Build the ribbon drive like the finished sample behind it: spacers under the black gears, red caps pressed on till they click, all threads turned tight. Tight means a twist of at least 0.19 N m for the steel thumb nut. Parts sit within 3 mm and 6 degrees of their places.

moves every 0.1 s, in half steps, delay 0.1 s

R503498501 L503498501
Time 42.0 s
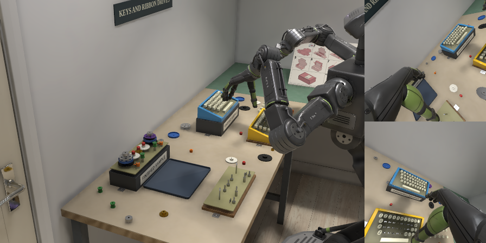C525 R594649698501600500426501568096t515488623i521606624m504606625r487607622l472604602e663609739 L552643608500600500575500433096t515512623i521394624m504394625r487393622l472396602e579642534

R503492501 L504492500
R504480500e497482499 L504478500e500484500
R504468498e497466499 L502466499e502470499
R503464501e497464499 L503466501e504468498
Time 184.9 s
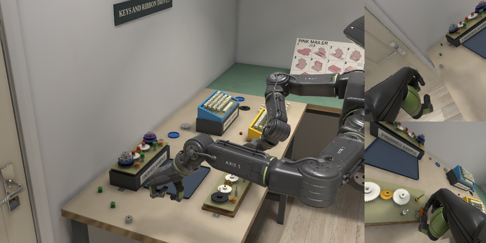C525 R562703588500600501439500579004t517530607i519553609m507545565r490542558l479541552e594637640 L486673493500600500592500461014t517473606i517433608m507456574r490460566l479461560e573624441

R503504501
R503504501
R503504501
hold
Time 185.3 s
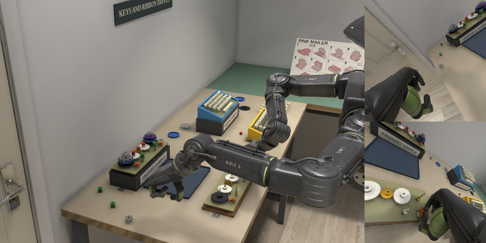C525 R562704588500600501439500579004t517530607i519553609m507545565r490542558l479541552e594638640 L486673493500600500592500461014t517473606i517433608m507456574r490460566l479461560e573624441

hold
hold
R503506501
R503514501
R503514501
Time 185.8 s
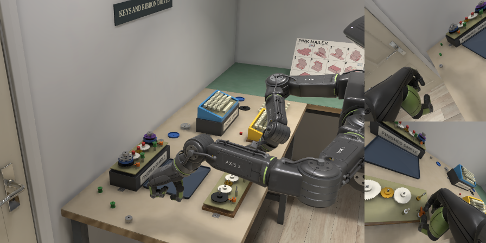C525 R562706588500600501439500579004t517530607i519553609m507545565r490542558l479541552e594639640 L486673493500600500592500461014t517473606i517433608m507456574r490460566l479461560e573624441

R503508501
hold
hold
Rt500501499i501497499 L495508504t500502500i500498500
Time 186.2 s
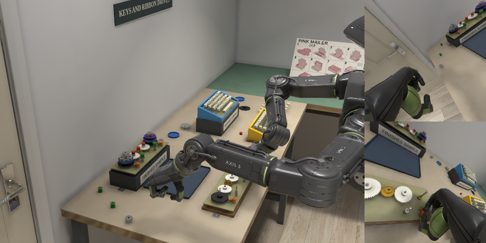C525 R562707588500600501439500579004t517530607i519553609m507545565r490542558l479541552e594640639 L486673493500600500592500461014t517473606i517433608m507456574r490460566l479461560e573624441

Rt500499500i500499500 L485522506
Rt500498500i500502500 L472540510
R503498501t500495500i499505500 L460556513
R503486501t499494501i498513500m500500502r500500502l500500502 L450568515
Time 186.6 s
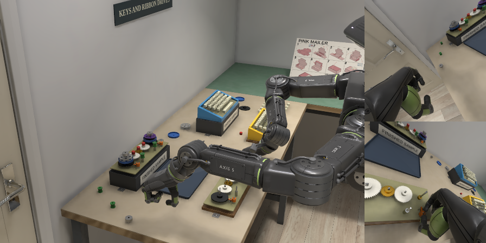C525 R562708588500600501439500579005t517529607i519554609m507545565r490542558l479541552e594640639 L481680494500600500592500461016t517475606i517431608m507456574r490460566l479461560e569625444

R502472504t500499499i499510499m500498504r500500503l500500503 L446576516
R504462520t500504499i499506499m500500506r500499504l500500503e504468520 L446576516499502503500
R508456540498498501500i500501499m500500506r500500504l501497504 L450568515
R512456564m500500505r500500502l501498503e530446559 L458556514
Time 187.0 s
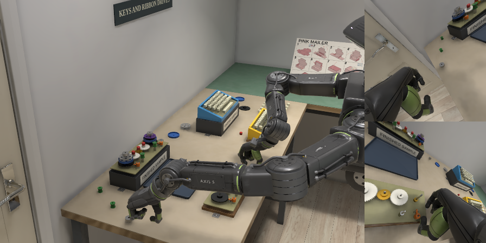C525 R562702591500600500438500579011t517528607i517565608m507544570r490542561l478541555e594637641 L469697497501600500592499460017t517475606i517431608m507456574r490460566l479461560e559629454

R514460583500496500500r500500502l501499503e542436569 L468544511
R516462593r500500502l500500502e555444572 L480530509
R517464597500496500500 L489518505
R517468597500496500500 L496506502
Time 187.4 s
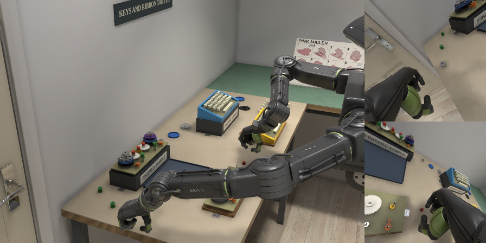C525 R564693609500600500436500577009t517530606i518565608m507543573r490542564l479539559e604625656 L462706500500600500592500460017t517475606i517431608m507456574r490460566l479461560e553635464

R516468598500496500500r500499501
R516468598500496500500
R516470598500496500500 L503496501
R515472600502496499500r500499501
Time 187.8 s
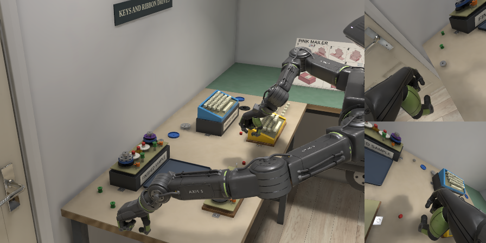C525 R567687630500600499434500575009t517530606i518565608m507543573r490541565l478539559e622620672 L462707499500600500592500460017t517475606i517431608m507456574r490460566l479461560e553636465

R515472602
R515472602501496502500m499500501
R516472600
R516474600500496500500
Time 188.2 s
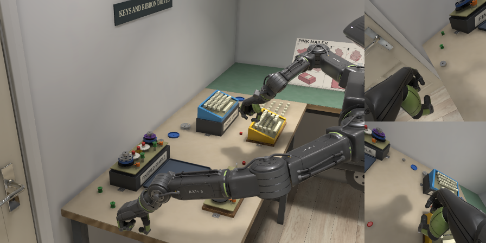C525 R570681652500600500432500573009t517530606i518565608m506543574r490540566l478539559e644619681 L462707500500600500592500460017t517475606i517431608m507456574r490460566l479461560e552636466

R516476600500496500500e573496508
R515476600500496500500
R515476600500496500500
R517476601503496501500
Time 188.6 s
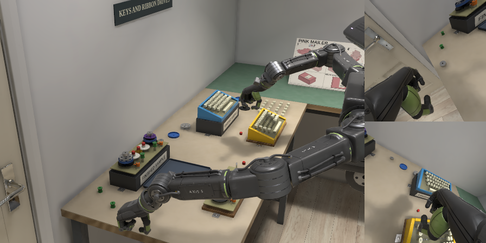C525 R573676674500600499430501571009t517530606i518565608m506543574r490540566l478539559e661619684 L462707500500600500592500460017t517475606i517431608m507456574r490460566l479461560e553637465

R516480600503496501500
R515484596500496500500
R513486588
R512492575500498500500e513496499
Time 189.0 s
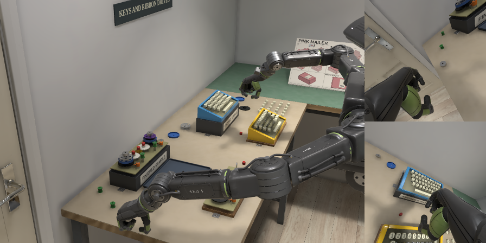C525 R575672695500600499428501569009t517530606i518565608m506543574r490540566l478539559e670621684 L462707500500600500592500460017t517475606i517431608m507456574r490460566l479461560e553637465

R512496558503498501500
R508502538503498501500
R504508520
R503504507
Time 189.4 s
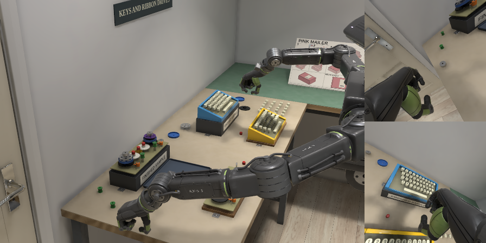C525 R577673707500600500427500568009t517530606i518565608m506543574r490540566l478539559e672621684 L462707500500600500592500460017t517475606i517431608m507456574r490460566l479461560e552636466

hold
R502496499
hold
B501500499
B507501492
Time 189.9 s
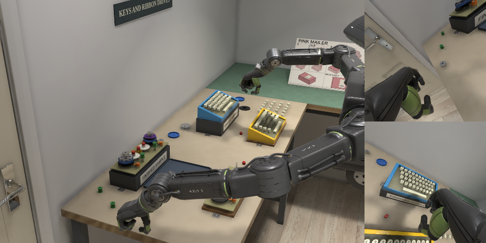C525 R577673707500600500427500568009t517530606i518565608m506543574r490540566l478539559e672621684 L462707500500600500592500460017t517475606i517431608m507456574r490460566l479461560e552636466

B518503480
B530505466
B541506455
B547506448
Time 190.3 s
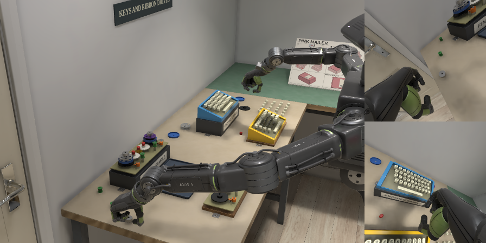C525 R580672712499600500430500572009t517530606i518565608m506543574r490540566l478539559e672621684 L454706512499600500589501455017t517475606i517431608m507456574r490460566l479461560e541637473

B549506446
R503500501 B546506449
B539505455
B530504465
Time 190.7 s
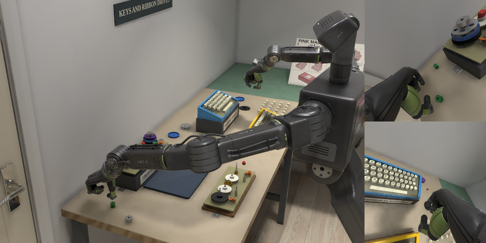C525 R585674729500600500443500582009t517530606i518565608m506543574r490540566l478539559e673621686 L428708551501600500581499441017t517475606i517431608m507456574r490460566l479461560e510637498

B518503479
hold
hold
L506504498 B500500500
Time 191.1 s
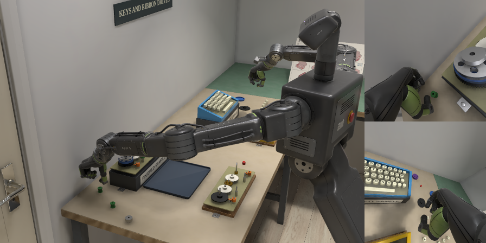C525 R590673736500600500449500586009t517530606i518565608m506543574r490540566l478539559e675621686 L420708569500600500577499436017t517475606i517431608m507456574r490460566l479461560e498636509

L502516504
L497524508500502500500
L497520503
L502508499
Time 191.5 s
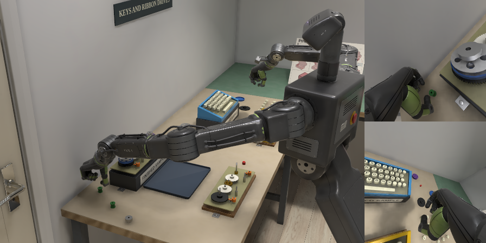C525 R590673735500600500449500586009t517530606i518565608m506543574r490540566l478539559e674621686 L421710569500600500576500435017t517475606i517431608m507456574r490460566l479461560e498638512

L505502496
hold
hold
hold
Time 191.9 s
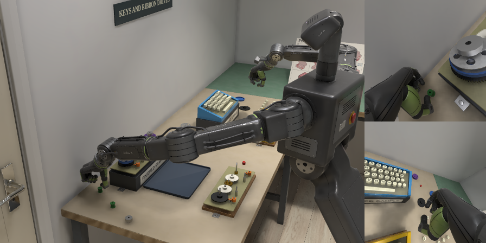C525 R590673735500600500449500586009t517530606i518565608m506543574r490540566l478539559e675621686 L421712569500600500576500435017t517475606i517431608m507456574r490460566l479461560e498639512

hold
hold
hold
L502496499
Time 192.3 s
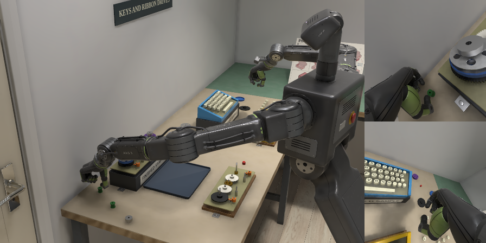C525 R590673735500600500449500586009t517530606i518565608m506543574r490540566l478539559e674621686 L421712569500600500576500435017t517475606i517431608m507456574r490460566l479461560e498639512

hold
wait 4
L506504499
L508510499
L506514498
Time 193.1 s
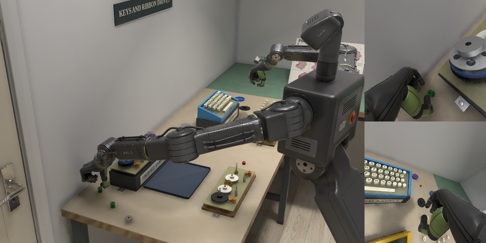C525 R590673735500600500449500586009t517530606i518565608m506543574r490540566l478539559e674621686 L421712569500600500576500435017t517475606i517431608m507456574r490460566l479461560e498639512

L502514499
L503510501
L502504499
hold
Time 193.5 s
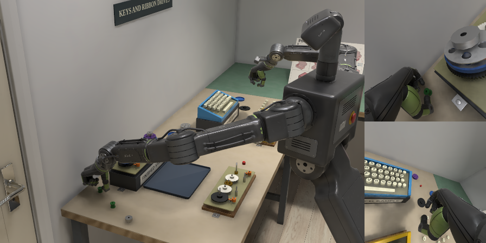C525 R590673735500600500449500586009t517530606i518565608m506543574r490540566l478539559e674621686 L422716569500600500576500435017t517475606i517431608m507456574r490460566l479461560e498641512

hold
L502498499
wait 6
Lt500495500i500505500
hold
L501498497i501506500
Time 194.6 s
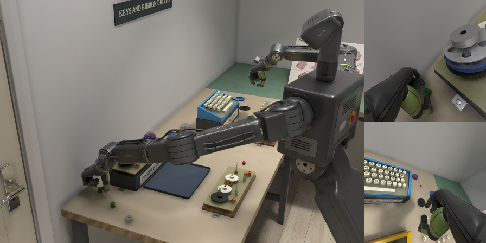C525 R590673735500600500449500586009t517530606i518565608m506543574r490540566l478539559e674621686 L422716569500600500576500435015t517474606i517432608m507456574r490460566l479461560e498641513

Li501506500
Lt500499500i501506500
Lt500503500i501506500
Lt500504500i501506500
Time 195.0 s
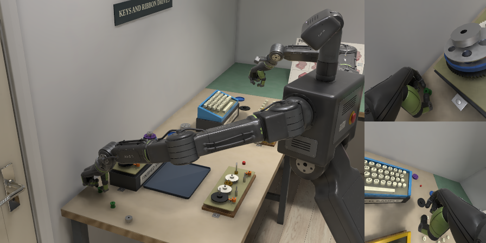C525 R590673735500600500449500586009t517530606i518565608m506543574r490540566l478539559e674621686 L422716569500600500576500435007t518470606i518439608m507456574r490460566l479461560e498641513

Li501506500
Li500506499
Lt500498500i500501499
Lt500494498i500502497m500500498r500500498l500499498
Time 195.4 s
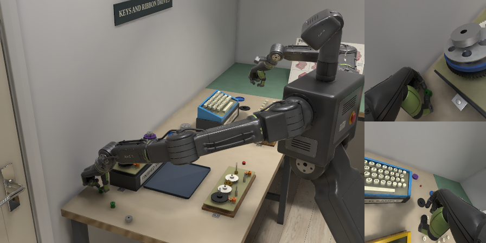C525 R590673735500600500449500586009t517530606i518565608m506543574r490540566l478539559e674621686 L422716569500600500576500435008t518474607i519446609m507456574r490460566l479461560e498641513

Lm500500497r500500497l501500497
Lt500495498i501505498l501500497
Lt500497498m500500497r500500497l501500497
Lm500500497r500500497
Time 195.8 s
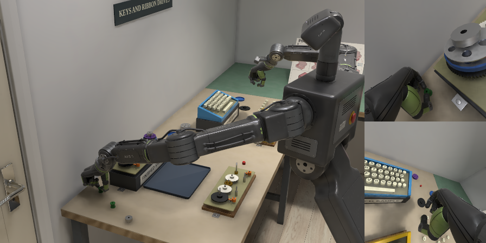C525 R590673735500600500449500586009t517530606i518565608m506543574r490540566l478539559e674621686 L422716569500600500576500435006t518470607i518443608m507456571r490460564l479461557e498641513

Li501506497m500500497l500500498
Lm500500497r500500497l500500498
hold
L504498498m500500497r500499498l500499498
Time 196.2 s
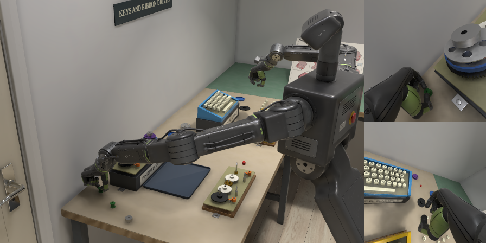C525 R590673735500600500449500586009t517530606i518565608m506543574r490540566l478539559e674621686 L422716569500600500576500435005t518470607i519444609m507456567r490460560l479461554e498641513

L504490498
L504480498
L506466499t499498498r500499499l500499499
L513456501500502500500
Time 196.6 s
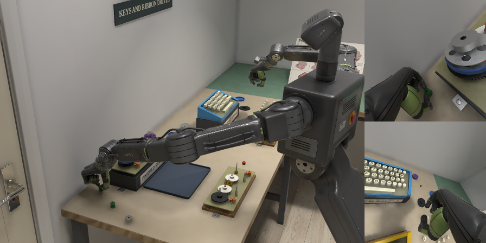C525 R590673735500600500449500586009t517530606i518565608m506543574r490540566l478539559e674621686 L422713569500600500576500435005t518470607i519444609m507456565r490459559l479460553e498640512

L527444506500506500500
L538436508500510500500r499499499
L548426510500514500500e506460463
L556418513499516498500
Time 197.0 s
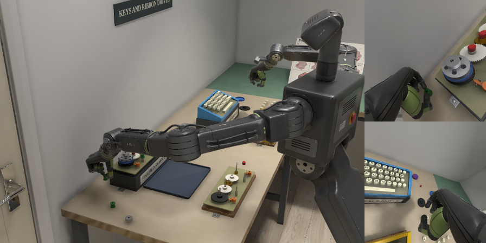C525 R590673735500600500449500586009t517530606i518565608m506543574r490540566l478539559e674621686 L428701571499600500572500431005t517470607i519444609m507456565r490458557l478459552e499634505

L561416515499518498500
L563420515500518500500
L558432514502516499500
L556450515501516497500
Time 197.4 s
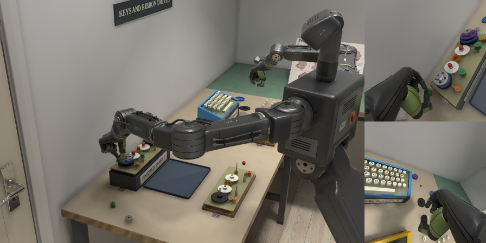C525 R590673735500600500449500586009t517530606i518565608m506543574r490540566l478539559e674621686 L440684574499600500563501422005t517470607i519444609m507456565r490458557l478459552e502627496

L569468519499520498500
L583484521500524500500
L593498524500526500500
L600506525499528498500
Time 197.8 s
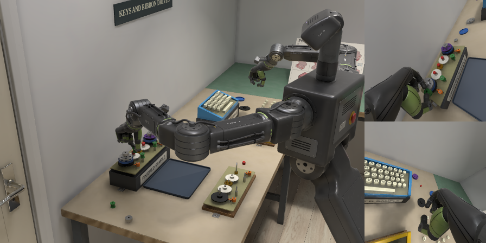C525 R590673735500600500449500586009t517530606i518565608m506543574r490540566l478539559e674621686 L456678579499600500550500414005t517470607i519444609m507456565r490458557l478459552e504625491

L602510526499530498500e507498491
L602512526500530500500e504498494
L601514527500530500500
L602518526499530498500
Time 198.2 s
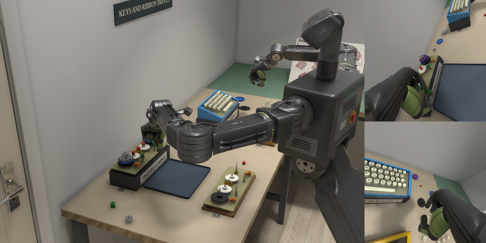C525 R590673735500600500449500586009t517530606i518565608m506543574r490540566l478539559e674620686 L478680585499600500530500405005t517470607i519444609m507456565r490458557l478459552e506625488

L601516527501528497500
L598518526502528499500
L595520525500528500500e488502523
L586522522500524500500e486500528
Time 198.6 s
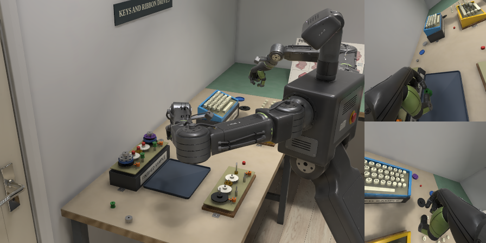C525 R590673735500600500449500586009t517530606i518565608m506543574r490540566l478539559e674621686 L500685591499600500509500400005t517470607i519444609m507456565r490458557l478459552e505627490

L571522518500520500500
L557522512500516500500
L536518508499510498500
L519514503499506498500
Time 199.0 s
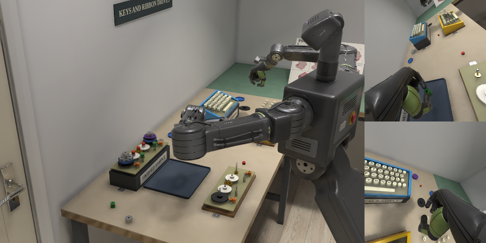C525 R590673735500600500449500586009t517530606i518565608m506543574r490540566l478539559e674621686 L514690595499600500494500400005t517470607i519444609m507456565r490458557l478459552e502628496

L508508499
hold
hold
hold
L499498498
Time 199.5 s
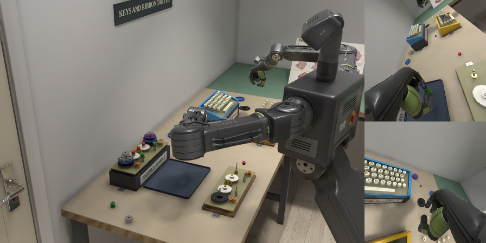C525 R590673735500600500449500586009t517530606i518565608m506543574r490540566l478539559e674621686 L516691595500600500493500400005t517470607i519444609m507456565r490458557l478459552e502628497

hold
L497500497
hold
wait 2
B496499504
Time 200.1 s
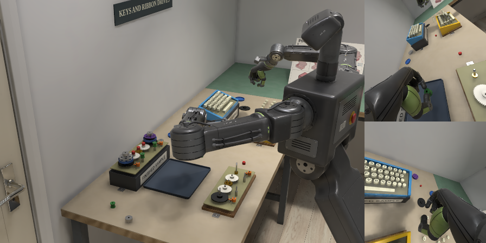C525 R590673735500600500449500586009t517530606i518565608m506543574r490540566l478539559e674621686 L515692595500600500493500400005t517470607i519444609m507456565r490458557l478459552e502629497

B485497516
B470493533
B457489547
B449487556
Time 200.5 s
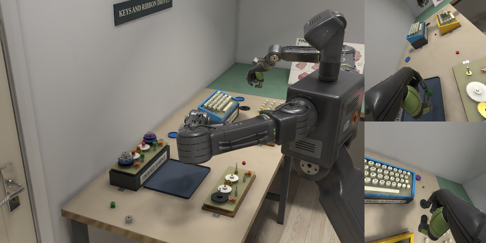C525 R586674732501600499445501583009t517530606i518565608m506543574r490540566l478539559e675621685 L518692588501600499498499400005t517470607i519444609m507456565r490458557l478459552e511628488

B447487558
B450488554
L494502507500500500500 B460490543
B475493528
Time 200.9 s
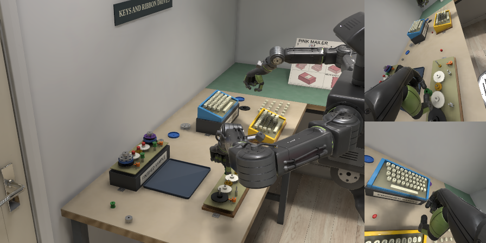C525 R582672714499600500432499573009t517530606i518565608m506543574r490540566l478539559e674621684 L539691561500600500514500401005t517470607i519444609m507456565r490458557l478459552e546629462

B490497512
hold
hold
hold
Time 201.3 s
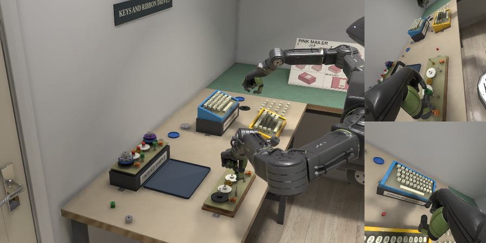C525 R580673710500600500428500569009t517530606i518565608m506543574r490540566l478539559e673621684 L545691555500600500520500402005t517470607i519444609m507456565r490458557l478459552e557629457

hold
hold
hold
hold
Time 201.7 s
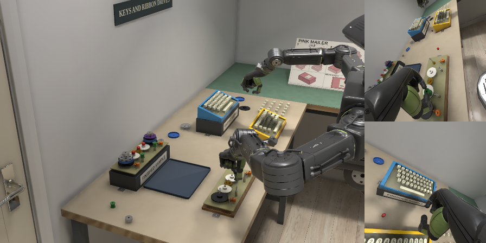C525 R579673709500600500428500569009t517530606i518565608m506543574r490540566l478539559e674621684 L544691555500600500520500402005t517470607i519444609m507456565r490458557l478459552e557629456

hold
hold
L501508497t498498498i501507496
L503516497
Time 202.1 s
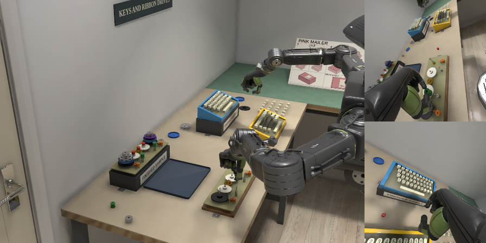C525 R579673709500600500428500569009t517530606i518565608m506543574r490540566l478539559e674621684 L544692555500600500520500402005t517470607i519444609m507456565r490458557l478459552e557629456

L503518497
L501516497
L501512497
L502506499t500499499i501505497r500500501l500500501
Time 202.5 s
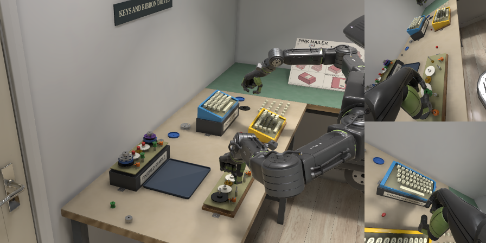C525 R579673709500600500428500569009t517530606i518565608m506543574r490540566l478539559e674621684 L544695554500600500520500402006t516470607i518444609m507456565r490458557l478459552e557630457

Lm500500502
Lr500500502l501501502
Lm500500503
Lr500500502
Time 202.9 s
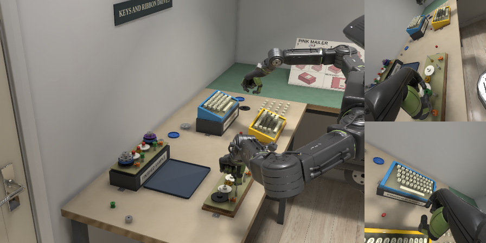C525 R579673709500600500428500569009t517530606i518565608m506543574r490540566l478539559e674621684 L544696555500600500520500402006t516471607i518444609m507456566r490458558l478459553e557630457

hold
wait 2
L503498497
hold
hold
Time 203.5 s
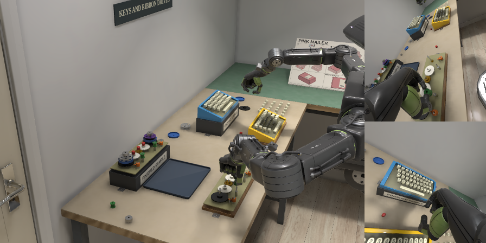C525 R579673709500600500428500569009t517530606i518565608m506543574r490540566l478539559e674621684 L544696554500600500520500402006t516471607i518444609m507456568r490458560l479460554e557630457

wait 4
L503502501
L504504500
L504506500
L502504499
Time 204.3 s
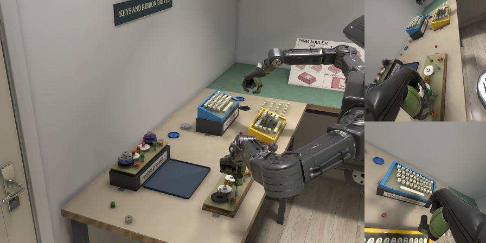C525 R579673709500600500428500569009t517530606i518565608m506543574r490540566l478539559e674621684 L545697555500600500520500402006t516471607i518444609m507456568r490458560l479460554e557631457

L502504499
L501504497
L501504497
L501504497
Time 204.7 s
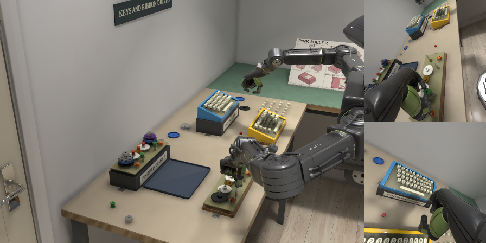C525 R579673709500600500428500569009t517530606i518565608m506543574r490540566l478539559e674621684 L545698555500600500519500402006t516471607i518444609m507456568r490458560l479460554e557631457

L501504497
L499504498
hold
L502500499
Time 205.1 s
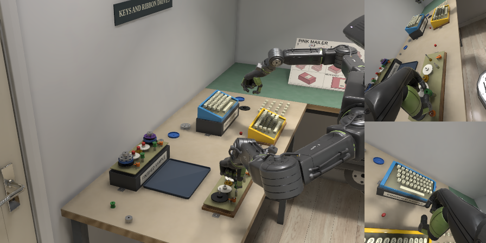C525 R579673709500600500428500569009t517530606i518565608m506543574r490540566l478539559e674621684 L545700555500600500519500402006t516471607i518444609m507456568r490458560l479460554e557632457

hold
hold
L501506497
L501514497
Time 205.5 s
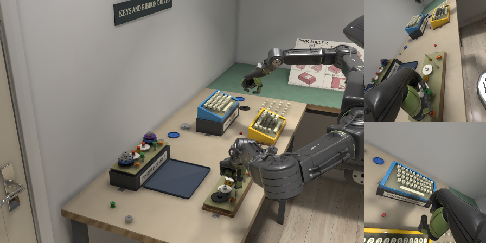C525 R579673709500600500428500569009t517530606i518565608m506543574r490540566l478539559e674621684 L545700555500600500519500402006t516471607i518444609m507456568r490458560l479460554e557632457

L501516497
L501512497
L501508497
L502504499
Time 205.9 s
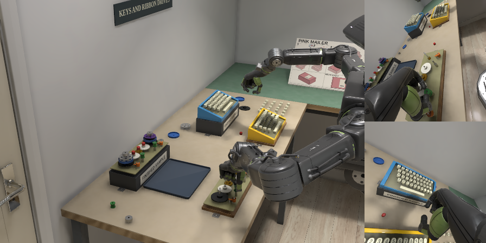C525 R579673709500600500428500569009t517530606i518565608m506543574r490540566l478539559e674621684 L545703555500600500519500402006t516471607i518444609m507456568r490458560l479460554e557633458

hold
L501500497
hold
Lt501498498i501504498l500500501
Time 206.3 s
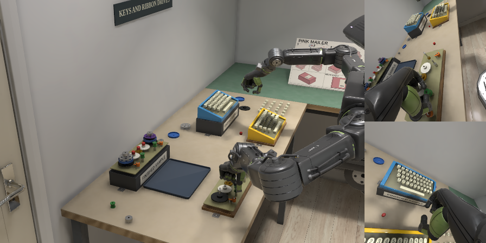C525 R579673709500600500428500569009t517530606i518565608m506543574r490540566l478539559e674621684 L545704555500600500519500402006t516471607i518444609m507456568r490458560l479460554e556633458

Lt501499499i501503499
Lt500499500i500501500l501500500
Lt500501500i500499500l500500499
Lt499504501i499497500
